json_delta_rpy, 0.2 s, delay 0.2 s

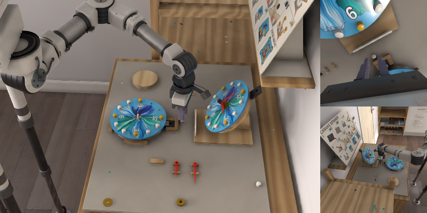R 718 83 54, 1 0 -100, -32 -95 -1, 24. Base. Camera 659 -942 1089, -1 72 -70, 100 1 -1

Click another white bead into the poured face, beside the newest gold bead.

{"arm": {"position": {"x": -0.9, "y": -0.2, "z": -14.0}}}
